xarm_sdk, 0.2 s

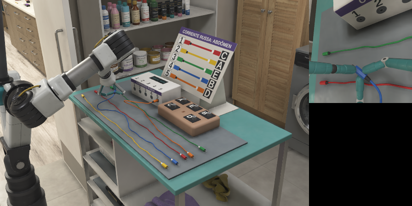R 586 174 46, 43 42 -80, -48 -64 -60, 13, tips 0 -16 166, 10 5 167, -11 5 167. Base. Camera -175 -1384 832, 49 75 -44, 83 -56 -4
arm.set_servo_cartesian([585.7, 174.0, 46.5, -143.2, -4.5, -40.3])
arm.set_gripper_position(62)
arm.move_thumb(0.0, -15.6, 165.6)
arm.move_index(10.2, 4.7, 166.8)
arm.move_middle(-10.5, 4.8, 166.8)
base.move(0.0, 0.0, 0.0)

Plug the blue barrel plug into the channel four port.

arm.set_servo_cartesian([611.9, 126.4, 48.6, -139.9, -4.8, -52.0])
arm.set_gripper_position(0)
arm.move_thumb(0.0, -7.5, 161.2)
arm.move_index(-2.2, -1.6, 160.0)
arm.move_middle(2.2, -0.7, 160.1)
base.move(0.0, -0.1, 0.0)
